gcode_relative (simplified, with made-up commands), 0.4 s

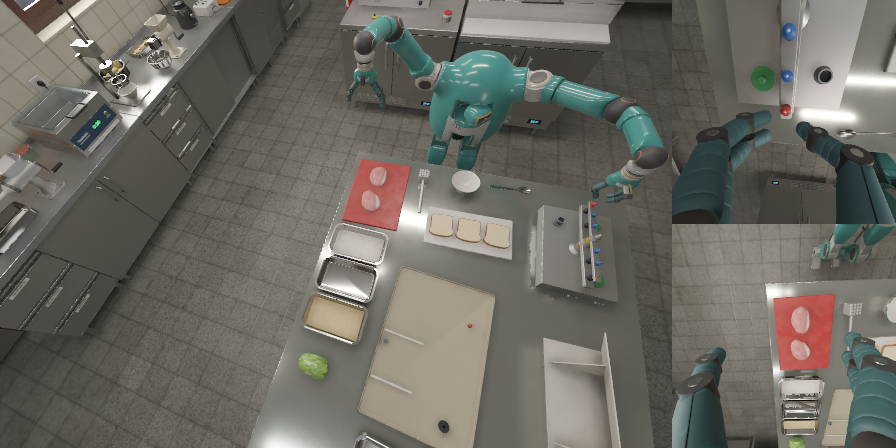R 385 -456 444, 0 0 -100, 0 100 0, 126, tips 0 -75 146, 12 74 147, -12 74 147. L 507 520 226, -4 8 -100, -3 -100 -8, 26, tips 0 22 146, 12 -21 147, -12 -21 147. Base. Camera 1354 -183 1257, -41 -24 -88, -30 95 -12

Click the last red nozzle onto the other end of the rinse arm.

T2 G91 G1 X0.0 Y0.0 Z0.0 A0.0 B0.0 C0.0 S26.5
M100 (base) -0.2 -7.8 -0.1
